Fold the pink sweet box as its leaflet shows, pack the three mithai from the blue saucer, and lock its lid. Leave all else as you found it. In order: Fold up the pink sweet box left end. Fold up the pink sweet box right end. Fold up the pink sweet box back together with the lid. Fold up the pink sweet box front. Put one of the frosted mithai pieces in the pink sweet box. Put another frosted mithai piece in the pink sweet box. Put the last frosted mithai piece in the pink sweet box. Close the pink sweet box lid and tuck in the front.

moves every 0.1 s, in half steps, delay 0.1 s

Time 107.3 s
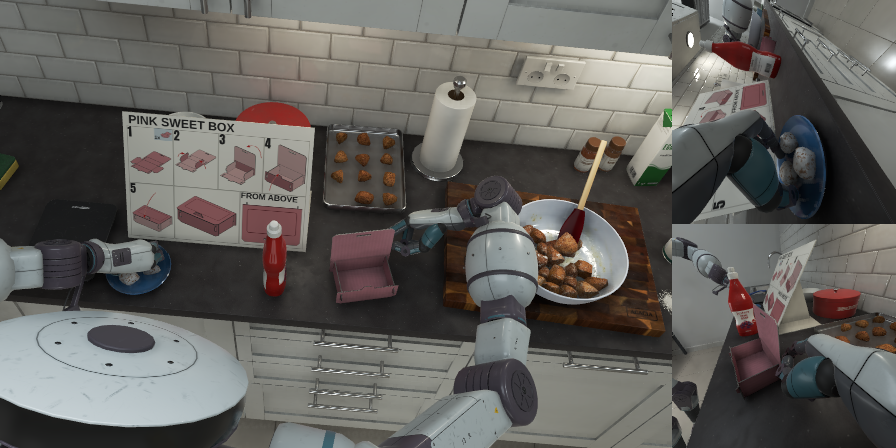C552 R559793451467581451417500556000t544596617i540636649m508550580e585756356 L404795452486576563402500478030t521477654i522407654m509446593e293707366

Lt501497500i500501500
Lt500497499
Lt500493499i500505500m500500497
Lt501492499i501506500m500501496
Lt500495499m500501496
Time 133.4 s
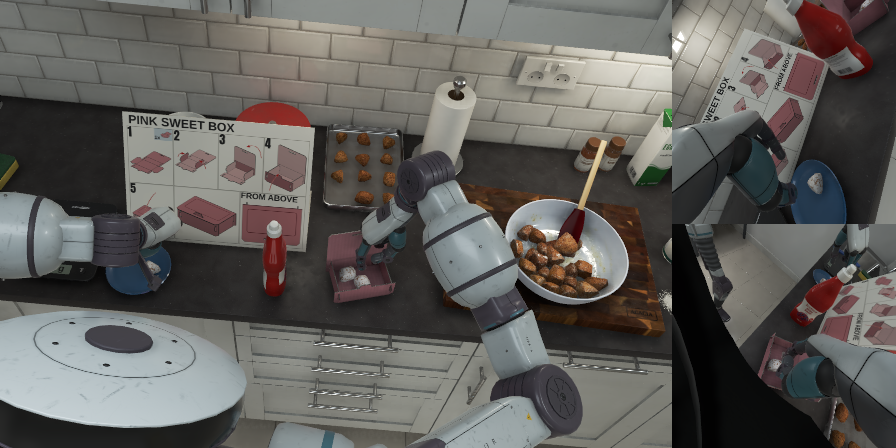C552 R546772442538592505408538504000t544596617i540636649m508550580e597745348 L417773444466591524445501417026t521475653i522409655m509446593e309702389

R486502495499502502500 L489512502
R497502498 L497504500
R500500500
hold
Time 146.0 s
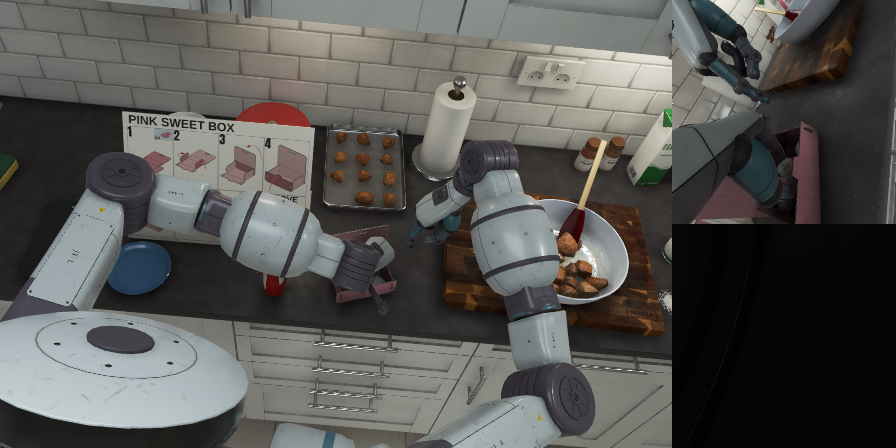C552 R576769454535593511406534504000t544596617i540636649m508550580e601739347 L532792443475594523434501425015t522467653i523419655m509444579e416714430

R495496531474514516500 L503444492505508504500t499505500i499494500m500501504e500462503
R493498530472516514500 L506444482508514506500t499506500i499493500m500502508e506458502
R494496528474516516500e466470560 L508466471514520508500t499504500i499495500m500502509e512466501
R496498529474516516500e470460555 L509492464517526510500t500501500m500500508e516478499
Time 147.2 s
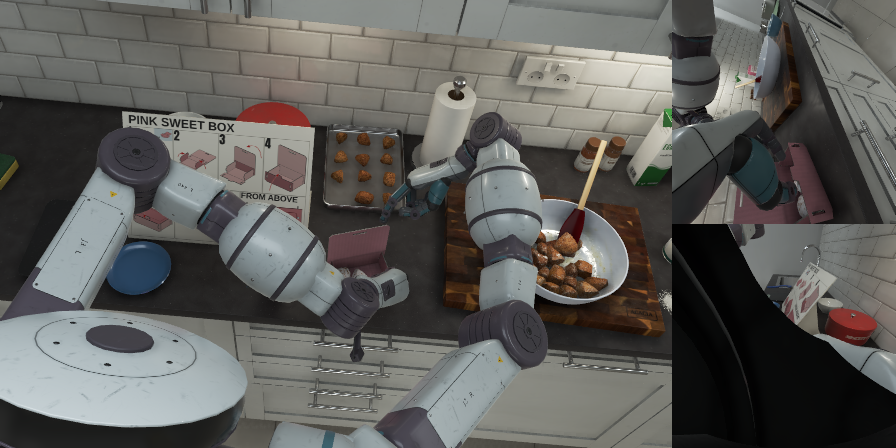C552 R561769460490588454406506533000t544596617i540636649m508550580e584732371 L537781427480575563406503467023t521472653i522412655m509446592e424698429

R454508474488522513500 L501552491508514506500
R463508480489518512500 L498558503
R471506486493514510500 L496548512e501528498
R480504490494510508500 L497534510
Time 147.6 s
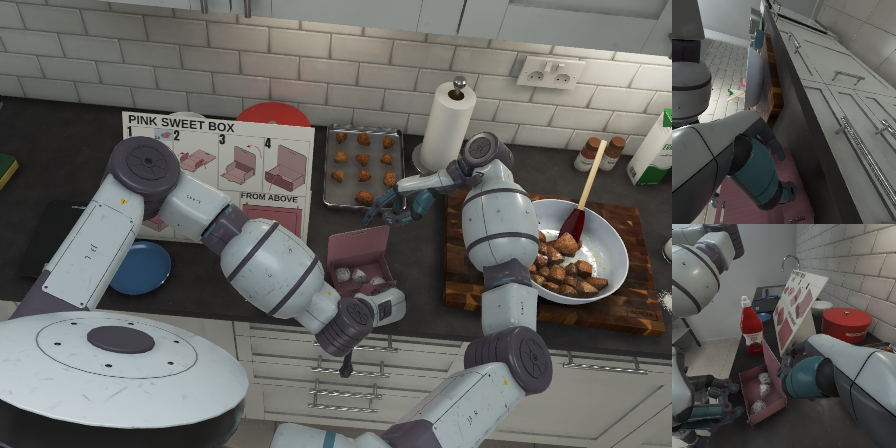C552 R551771455475582449412502547000t544596617i540636649m508550580e588741364 L537792426483571568403501475023t521472653i522412655m509446592e427702429

R492500494 L498514506
R498504496499502502500 L499506502
hold
hold
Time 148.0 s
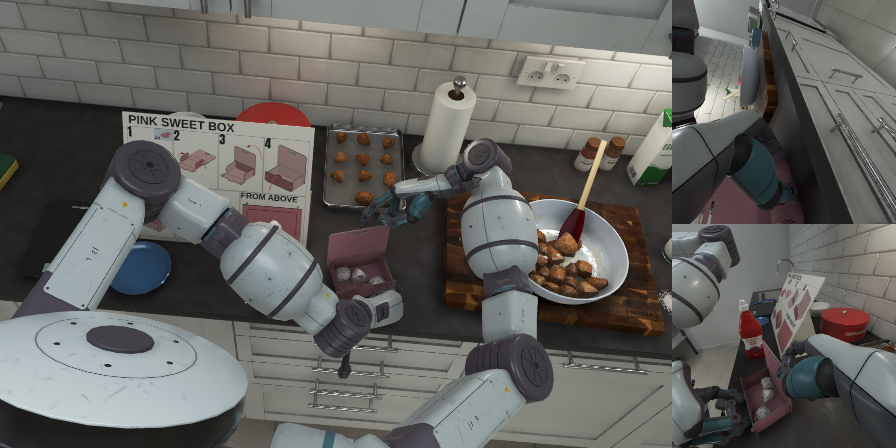C552 R549771453471581449413501550000t544596617i540636649m508550580e588743361 L537795427483571568403501475023t521472653i522412655m509446592e427705428

R503496485502502501500 L499500502500502500500e493508502
R507492470 L496500502502504501500e486516502
R511494458502502501500 L496500502
R513496455
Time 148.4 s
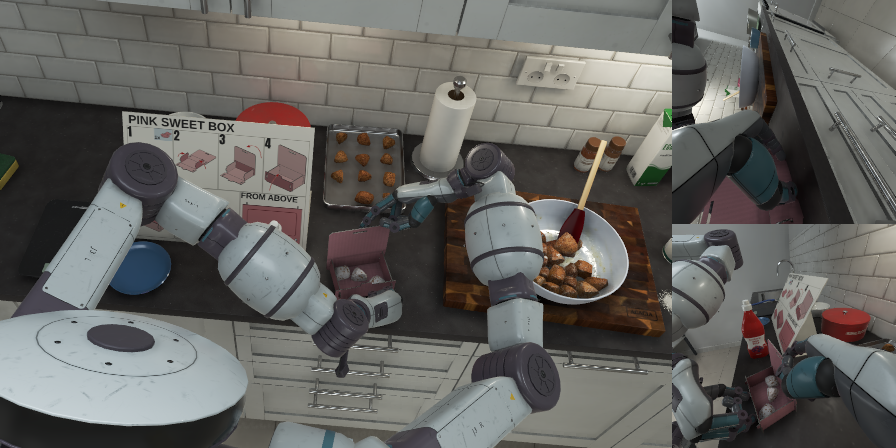C552 R550770450470581450414500551000t544596617i540636649m508550580e591745357 L536795428484571569403501477023t522472653i522412655m509446592e425707429

R514510453e530506452 L500502500
R513514458
R514518463
R513524465
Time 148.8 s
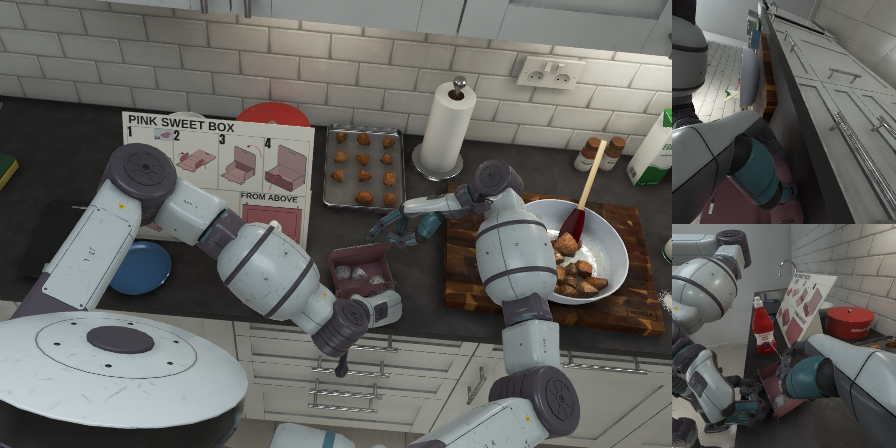C552 R552771441470581450414500551000t544596617i540637649m508550580e597746348 L536795428484571569403501477023t522472653i522412655m509446592e425707429

R512528467
R512530469
R510534475i499498501
R509536481
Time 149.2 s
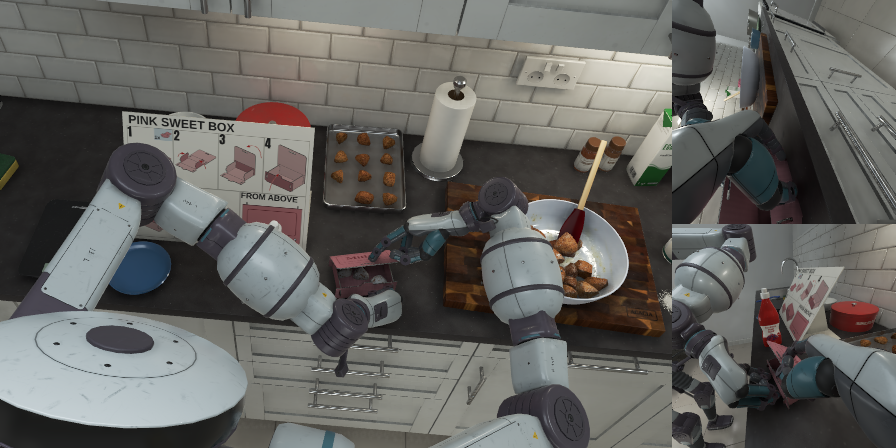C552 R555778433470581450414499551000t544596617i541637649m508550580e600748340 L536795428484571569403501477023t522472653i522412655m509446592e425707429

R507534488
R504532491i499498501
R505526494
R504520495i499497501
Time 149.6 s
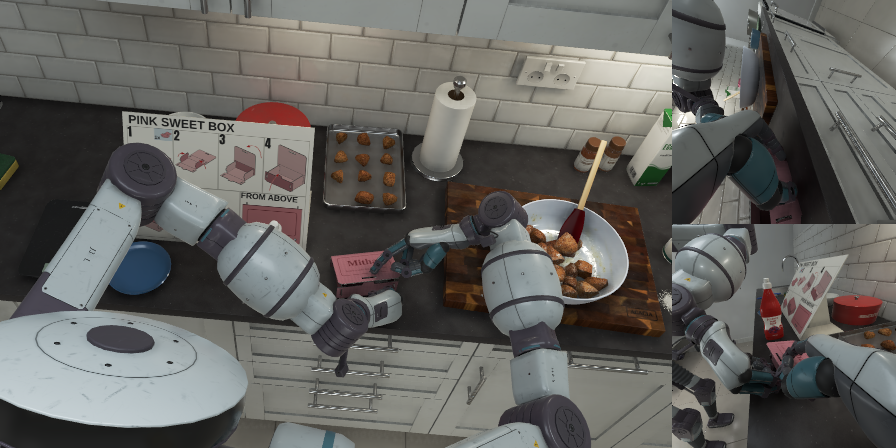C552 R557785431469581450414499551000t544596617i540637649m508550580e601751336 L536795428484571569403501477023t522472653i522412655m509446592e425707429

R501518498
R502516501
R502512501
R500510500
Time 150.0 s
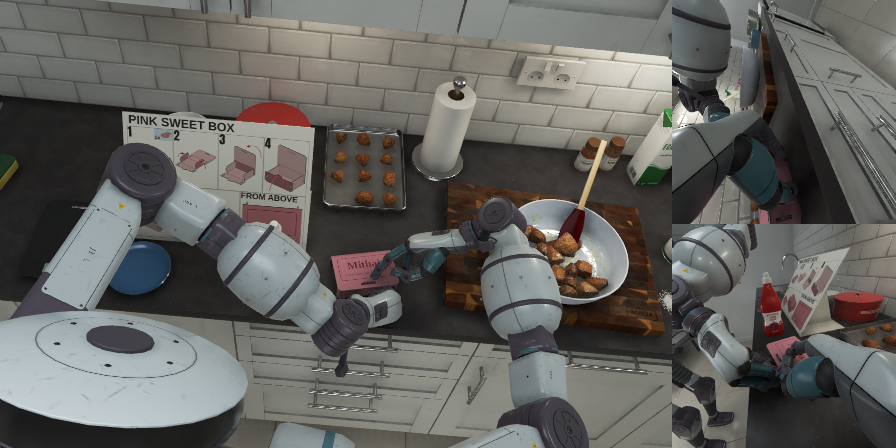C552 R557788430469581450414499551000t544596617i540635650m508550580e600752336 L536795428484571569403501477023t522472653i522412655m509446592e425707429

R500508500
hold
Ri499499501
hold
R500500500 L501500498
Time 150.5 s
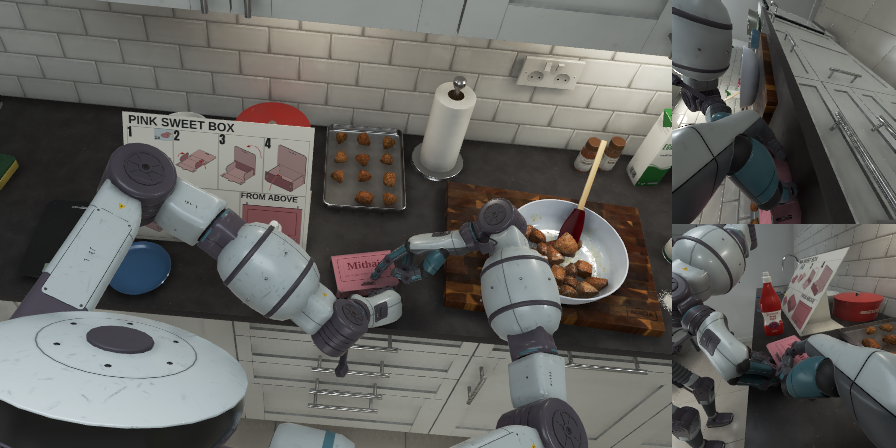C552 R557789430469581450414498551000t544596617i541636650m508550580e600753336 L536795428484570569403501477023t522472653i522412655m509446592e425707429

R500488500 L501496491
R504472501i499500500 L503488480t500502500i500498500
R526448504e512470507 L499468467498500499500t500506500i499495500
R553432509i500501499e515458513 L496452455497500498500t500508500i499493500
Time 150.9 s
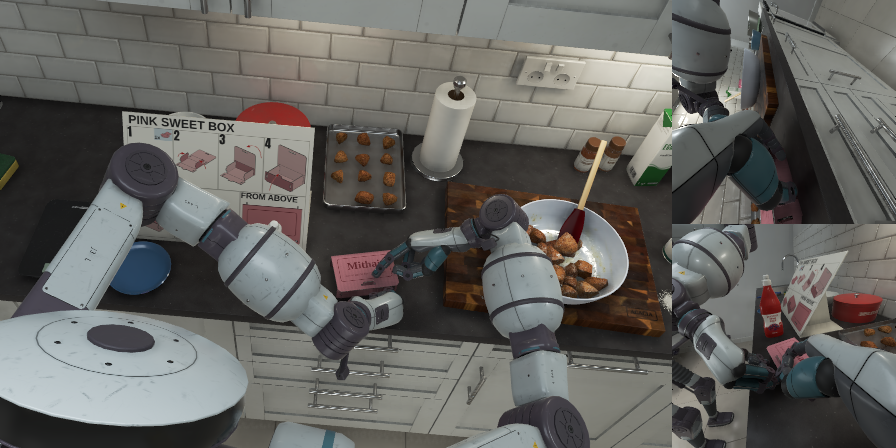C552 R558785431469581450414499551000t544596617i540635650m508550580e601752336 L537793425484571569403501477024t521473653i522410655m509446593e425707429

R575434510 L493442452496498499500
R582448510 L491446451494498501500i500497500e503470500
R576464511 L494452461496500499500e504470498
R563472509 L496460468e506476499
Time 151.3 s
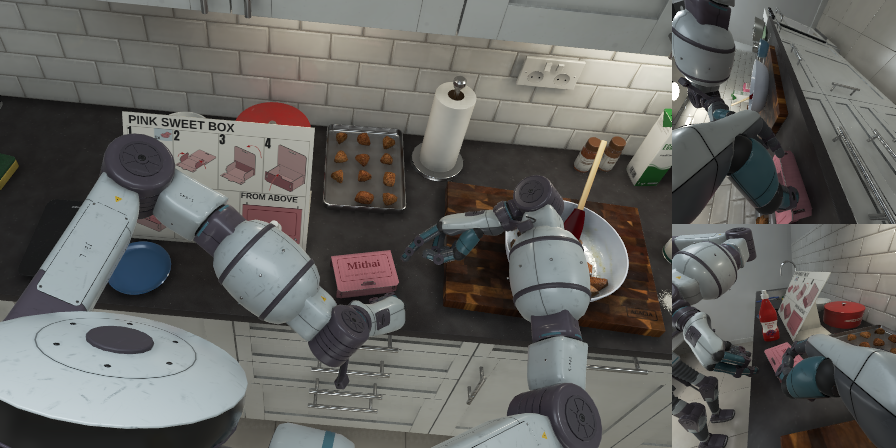C552 R574772433469581450414499552000t544596617i540636650m508550580e603743339 L535781414485573567403501476034t521480653i521404655m509446593e425701429

R545482506 L496474475497498500500e506488499
R532486504 L496480485e503490500
L498488493
R503500500
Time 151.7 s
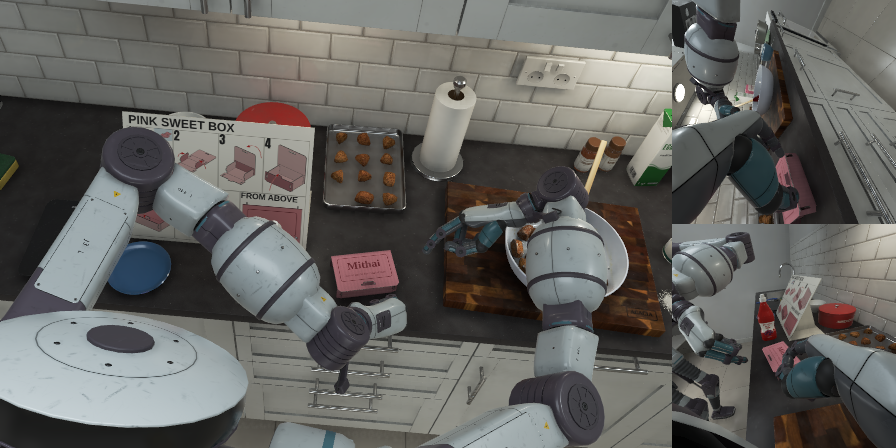C552 R583768434469581450414499552000t544596617i540636650m508550580e603739343 L534776410485574565403501476035t521480653i522404655m509446593e426697429

hold
hold
hold
hold
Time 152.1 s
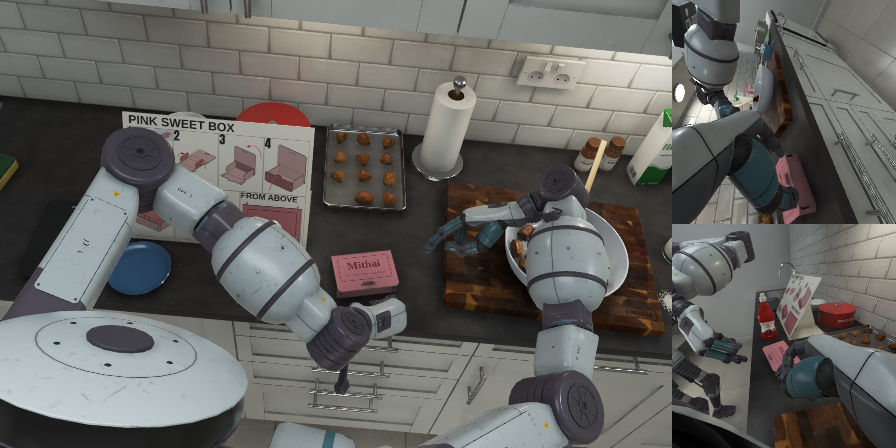C552 R583768434470581450414500551000t544596617i540636650m508550580e603738343 L534776410484574565403501476035t521480653i522404655m509446593e426697429

hold
hold
hold
hold
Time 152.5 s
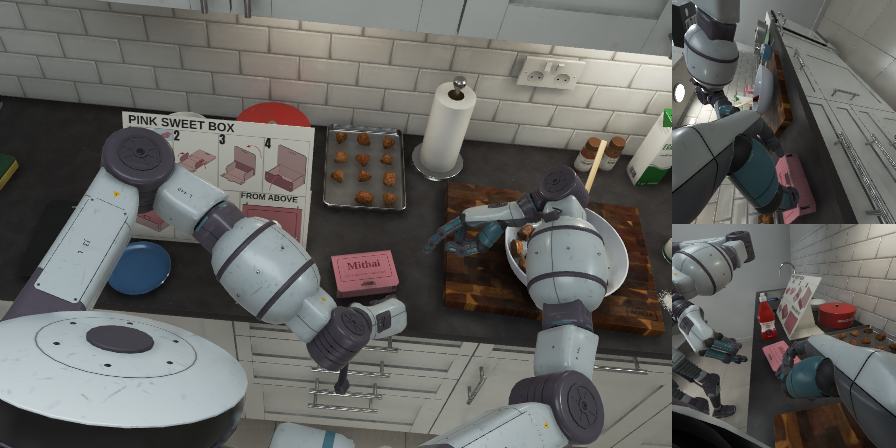C552 R583768434470581450414500551000t544596617i540636650m508550580e603738343 L534776410484574565403501476035t521480653i522404655m509446593e426697429

hold
hold
hold
hold
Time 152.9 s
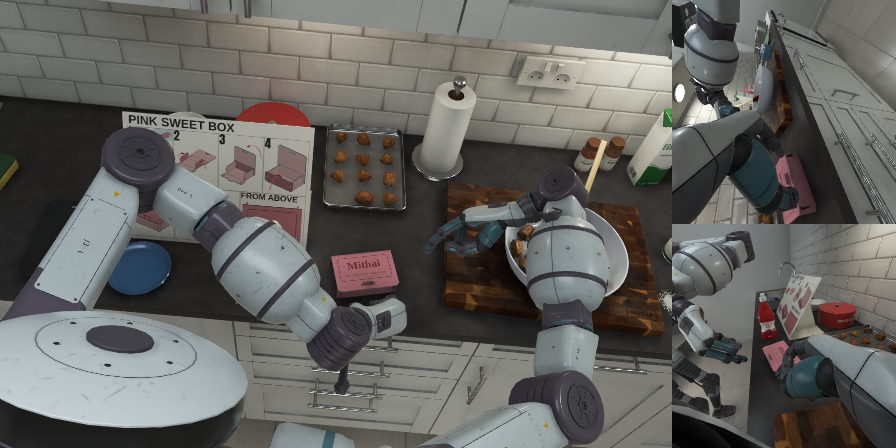C552 R583768434470581450414500551000t544596617i540636650m508550580e603738343 L534776410484574565403501476035t521480653i522404655m509446593e426697429

done
